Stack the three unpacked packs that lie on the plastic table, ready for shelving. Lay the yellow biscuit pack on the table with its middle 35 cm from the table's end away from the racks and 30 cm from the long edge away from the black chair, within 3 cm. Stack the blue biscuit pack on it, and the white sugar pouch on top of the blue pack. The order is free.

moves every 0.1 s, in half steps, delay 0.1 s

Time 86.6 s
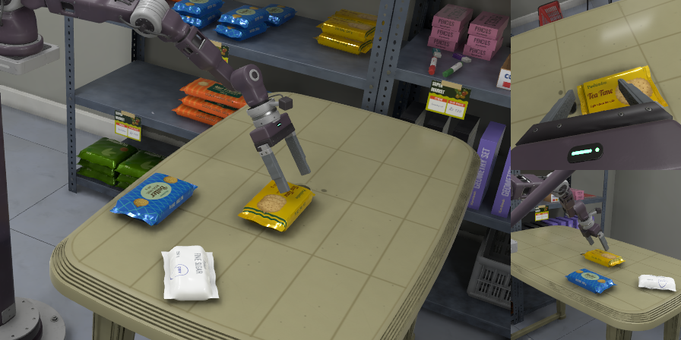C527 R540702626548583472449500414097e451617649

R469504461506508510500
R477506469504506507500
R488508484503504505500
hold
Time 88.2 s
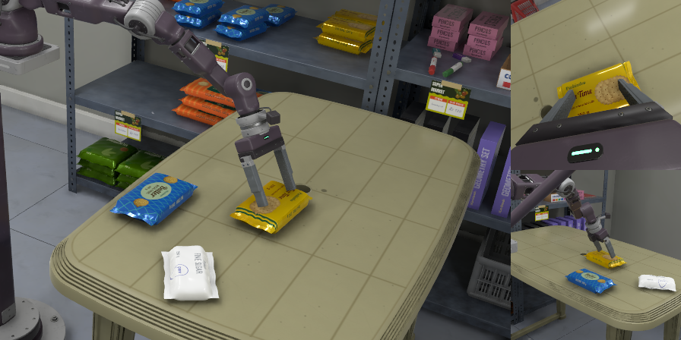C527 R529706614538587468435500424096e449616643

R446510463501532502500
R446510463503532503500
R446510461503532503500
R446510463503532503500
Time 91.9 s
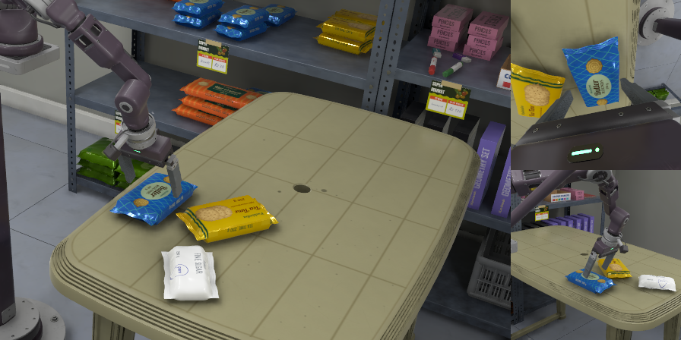C527 R461703612518591537410500543108e405599599

hold
hold
hold
R501512504
R504522509502498501500
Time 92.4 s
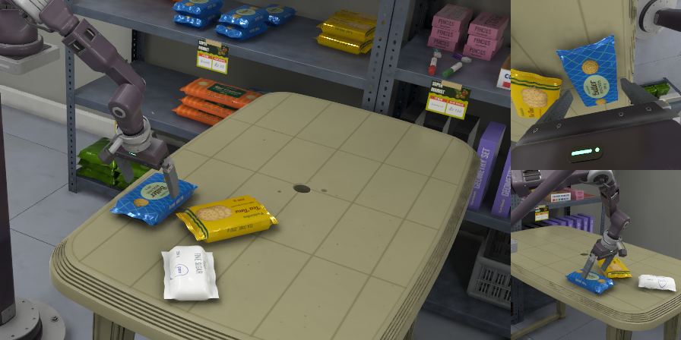C527 R460704612519590538410500544108e405600599

R505528512
R505526512
R505526512
R507528512
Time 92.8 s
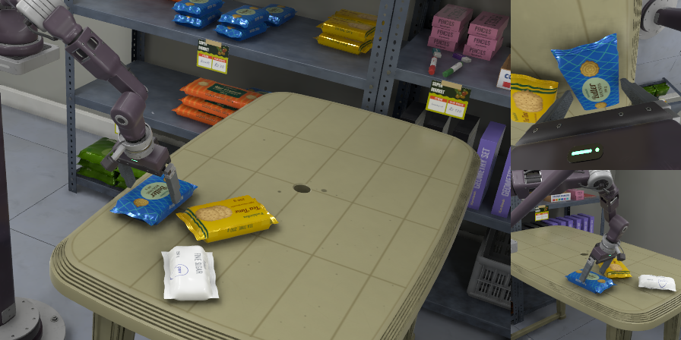C527 R461709615518590539410499543108e407604599

R505528512
R506524510
R502516507
hold
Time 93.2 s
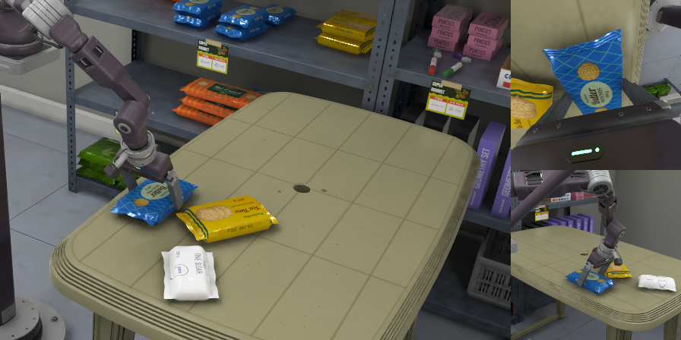C527 R463715617518590539410499543108e409607600

hold
R500500500500500500460
R500500500500500500460
R500500500500500500460
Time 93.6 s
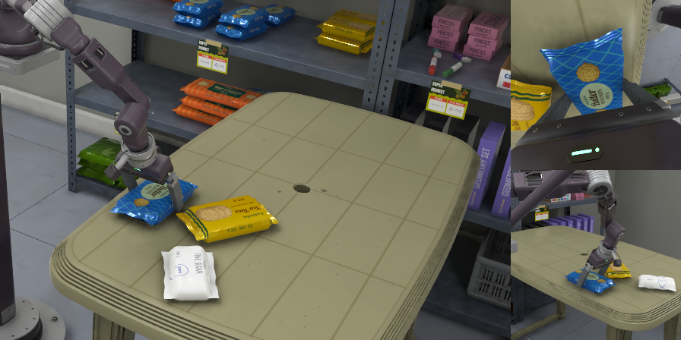C527 R462715617518590539410499543108e409607600

hold
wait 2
R502476499501506498500
R509448496500512500500
R530426489500522500500
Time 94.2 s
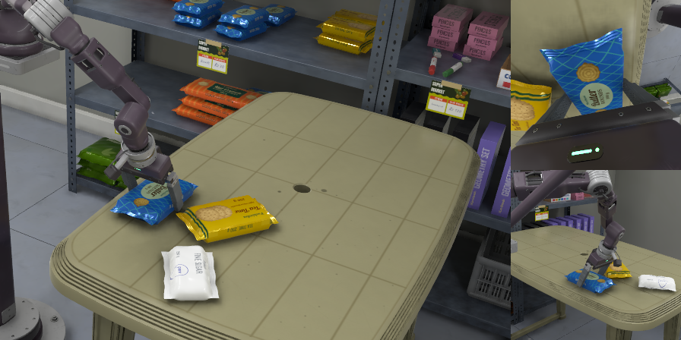C527 R463712617520590538411500546108e409603600

R552418483500530500500
R577432473500534500500
R596450465500536500500
R610472461501538498500
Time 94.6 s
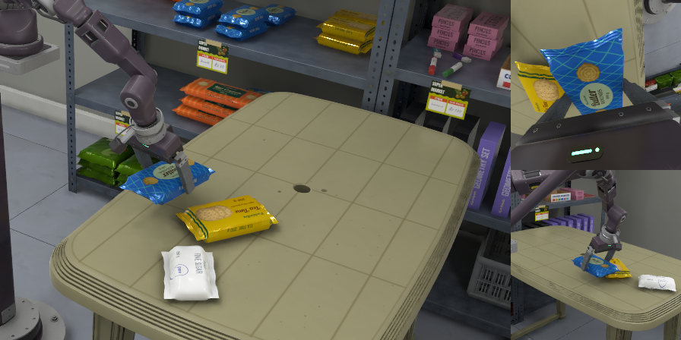C527 R475698612527590533423499563108e413596605

R610488459499538498500
R608502458499536498500
R599512462499532498500
R574522472499526498500
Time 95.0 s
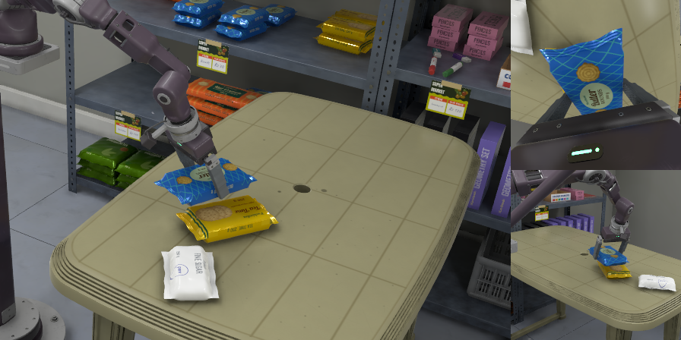C527 R496696604534590526441499581108e426605611

R549524480499520498500
R524516488
hold
hold
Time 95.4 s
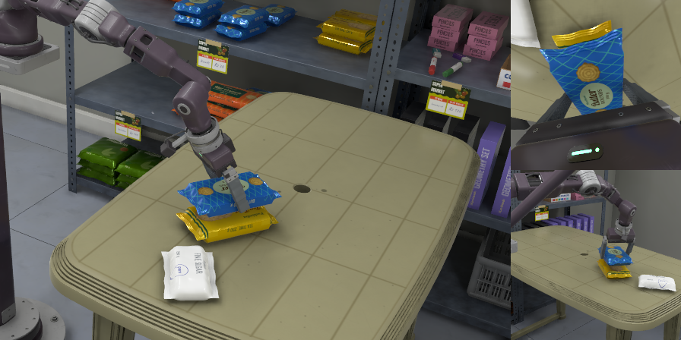C527 R504699601537590522450500587108e430612614

R500500500
hold
R500508500
R500520500
R501526502
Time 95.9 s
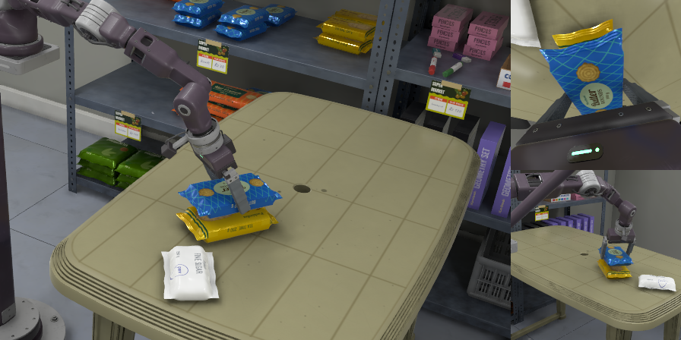C527 R505701601538590521450500587108e431614615

R502522501
R500514500500500500510
hold
R500502500
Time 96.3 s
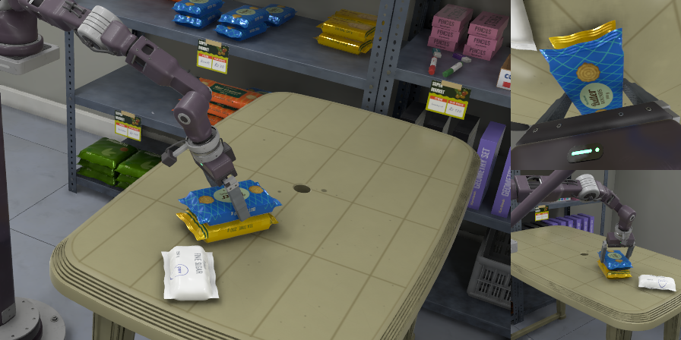C527 R505705601538590522450500587108e431617615

hold
hold
hold
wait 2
R491480494
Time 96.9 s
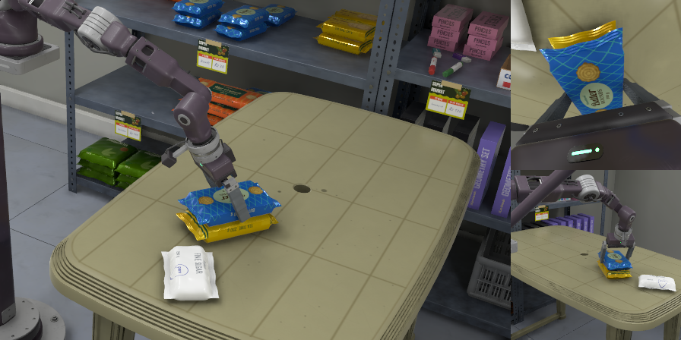C527 R505705601538590522450500587110e431617615

R482460489
R475446483500502500500
R475444479500508500484
R476456457502518499500
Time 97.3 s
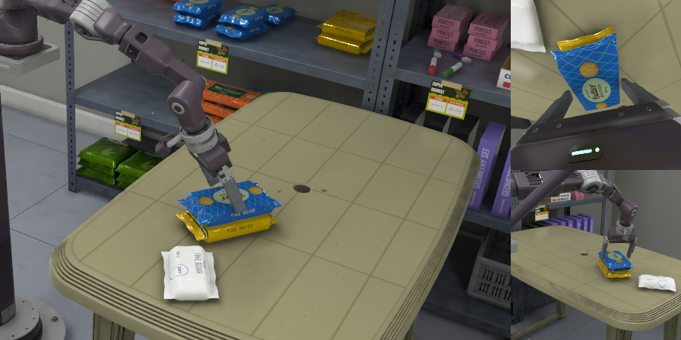C527 R501697598538590521451500587110e428610613

R478472434503528495470
R478486420504534493500
R479492416502536494474
R480498412502536494500
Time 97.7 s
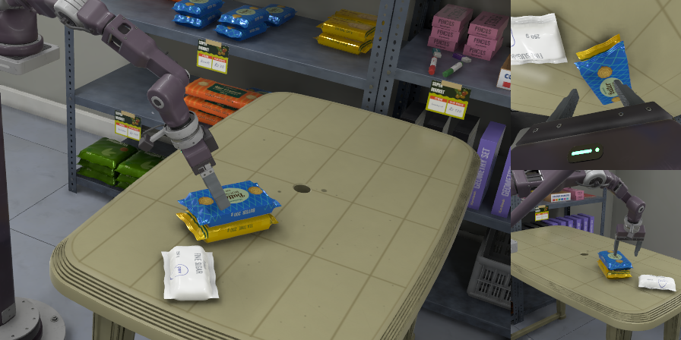C527 R496691583546588513473500596065e420604607

R481502414502536494486
R481508414502536492500
R480512412500538492500
R480520412498538493500
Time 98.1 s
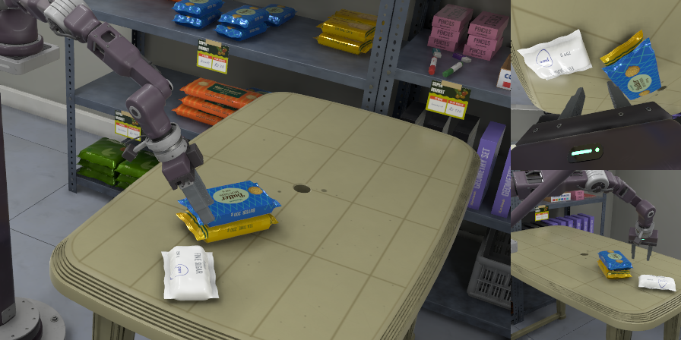C527 R492693566552586502498499600051e417608604

R482524419498536493500
R486536428498534493500
R489542441498532493500
R495542464499524496500
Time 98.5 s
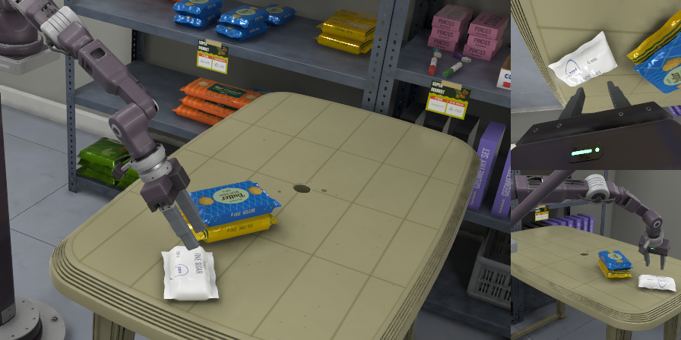C527 R488699551554583488522500598051e416617603

R497534481499518498500
R500520492498510499500
hold
hold
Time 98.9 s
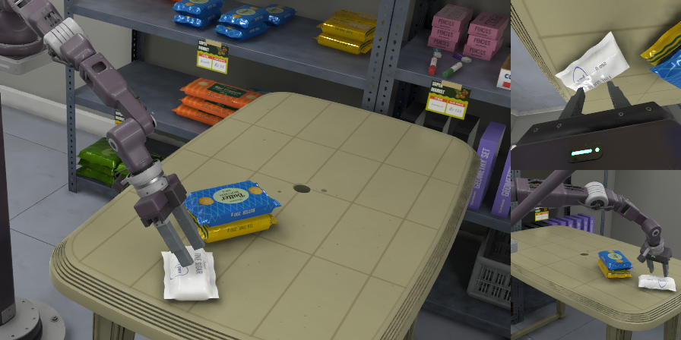C527 R488704548554582483530500595051e417620604

hold
R501510502
R503518505
R503520505
R501516502
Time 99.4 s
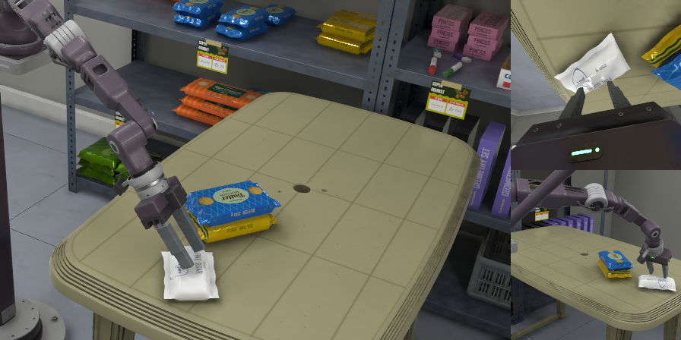C527 R488706549554582483530500595051e418623604

R500516500
R498514499500498500500
R485512494499496502497
R470510490501492504500
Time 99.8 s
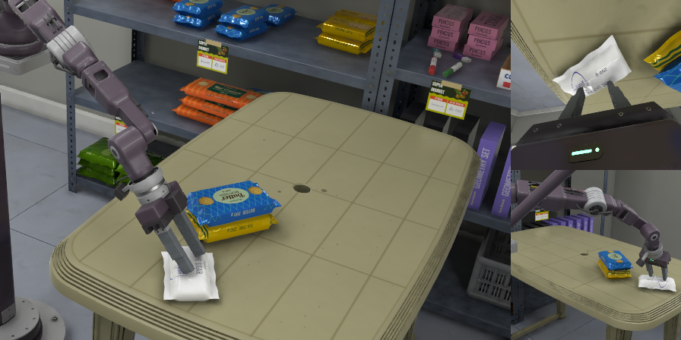C527 R488708549554582484529500596051e418625604

R451508489500488506500
R439508494502486509496
R437508510503482513500
R441508528503480513500
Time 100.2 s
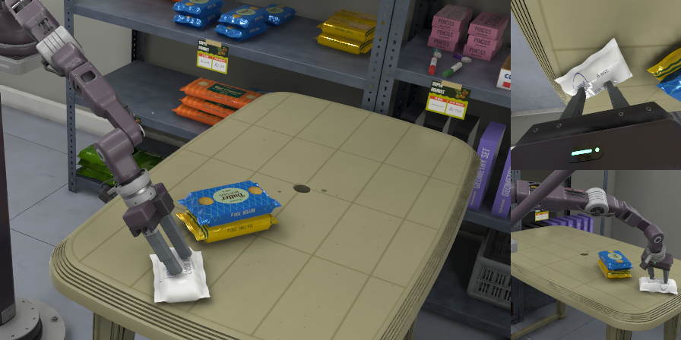C527 R481708547553584488522500597048e413624601

R452506539501482513500
R464506544501486511500
R477506541504490509503
R483506535
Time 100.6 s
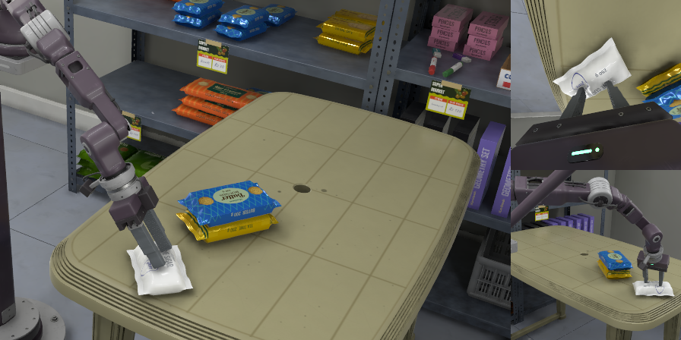C527 R472709554548588494510501599048e407613598

R492506523503496505500
R495506511501496502497
hold
hold
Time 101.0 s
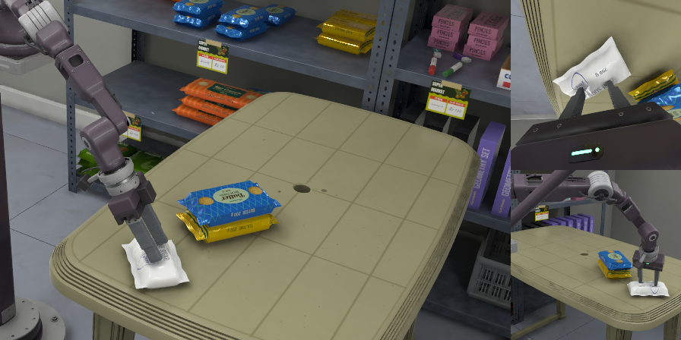C527 R470709557547588495508501600051e407611598

R498506506501500502496
hold
R498506506502500501500
R497506503
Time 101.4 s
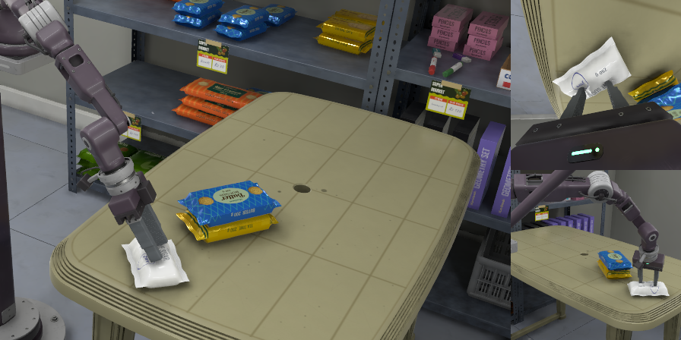C527 R471709557546588495508501600048e407611598

hold
R497506503501500502503
hold
hold
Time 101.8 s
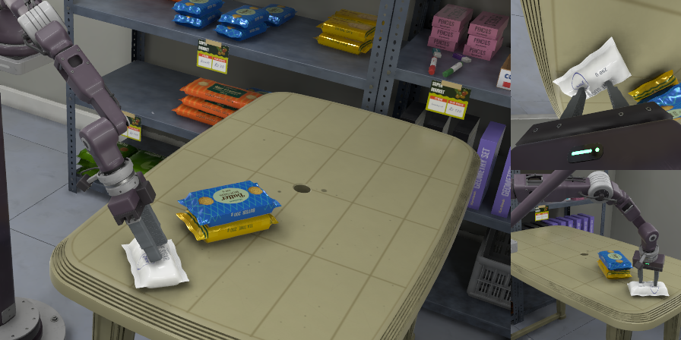C527 R470709557547588495508501600048e407611598

hold
R498486506502502501500
R498470506502506501511
R500468500502518501500
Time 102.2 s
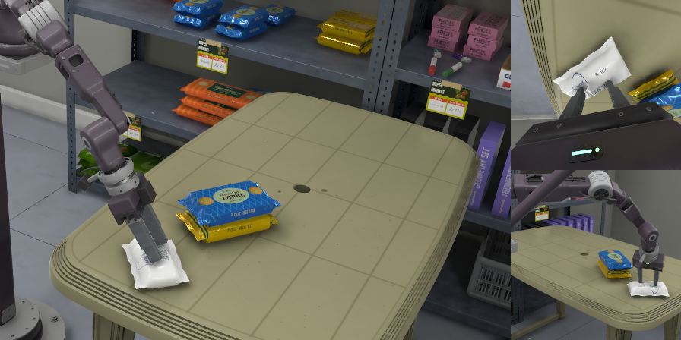C527 R470707558546589495509501600060e407608598

R498480499502528501511
R498488501500536500500
R497488503500538500511
R497490505500540500500
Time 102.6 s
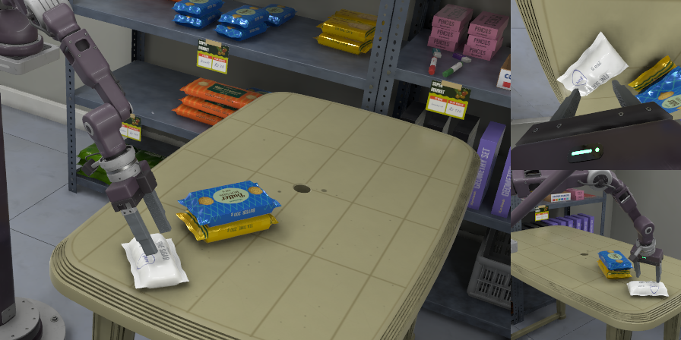C527 R470703558545588486529500596081e412600603

R497492505500540500511
R496494507500540500500
R496496509500540500511
R494498509499540502500
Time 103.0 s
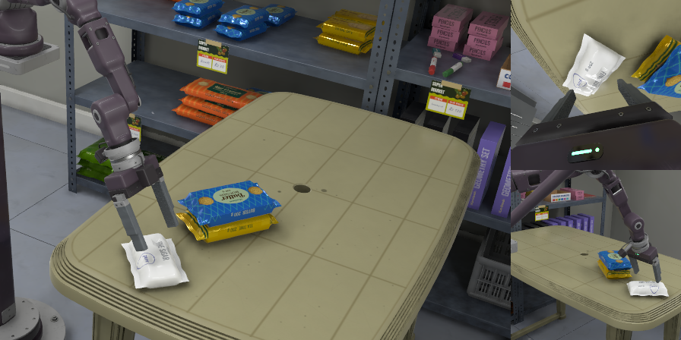C527 R469701559540588475555500584104e421594611

R494500509499538502505
R495502511499538502500
R495504511500540500500
R494508509500540500500
